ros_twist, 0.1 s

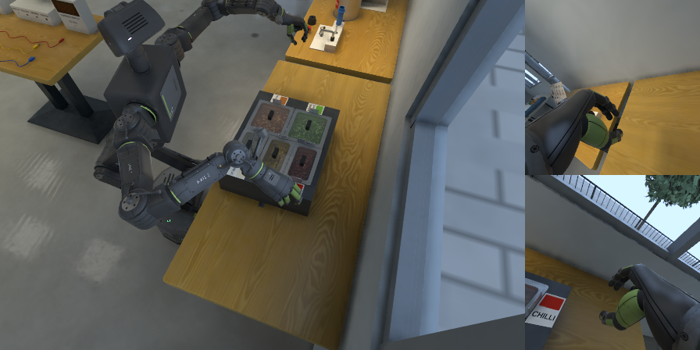R 558 -376 249, 25 3 -97, 89 -41 22, 50, tips 15 15 124, 23 79 125, 6 79 125, -10 40 66, -21 39 60. L 564 408 261, 28 -1 -96, -87 -42 -25, 24, tips 15 -27 124, 24 -67 125, 6 -67 125, -10 -41 66, -21 -39 60. Base. Camera 539 -830 1065, -6 54 -84, 99 11 -1

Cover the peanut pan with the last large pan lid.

right_twist: {linear: {x: 0.027, y: -0.090, z: 0.014}, angular: {x: 0.00, y: 0.00, z: 0.00}}
right_gripper: {position: 0.050}
right_thumb: {thumb_x: 0.000, thumb_y: 0.000, thumb_z: 0.000}
right_index: {index_x: 0.000, index_y: 0.000, index_z: 0.000}
right_middle: {middle_x: 0.000, middle_y: 0.000, middle_z: 0.000}
right_ring: {ring_x: 0.000, ring_y: 0.000, ring_z: 0.000}
right_little: {little_x: 0.000, little_y: 0.000, little_z: 0.000}
left_twist: {linear: {x: 0.000, y: 0.000, z: 0.000}, angular: {x: 0.00, y: 0.00, z: 0.00}}
left_gripper: {position: 0.024}
left_thumb: {thumb_x: 0.000, thumb_y: 0.000, thumb_z: 0.000}
left_index: {index_x: 0.000, index_y: 0.000, index_z: 0.000}
left_middle: {middle_x: 0.000, middle_y: 0.000, middle_z: 0.000}
left_ring: {ring_x: 0.000, ring_y: 0.000, ring_z: 0.000}
left_little: {little_x: 0.000, little_y: 0.000, little_z: 0.000}
cmd_vel: {linear: {x: 0.000, y: 0.000}, angular: {z: 0.00}}
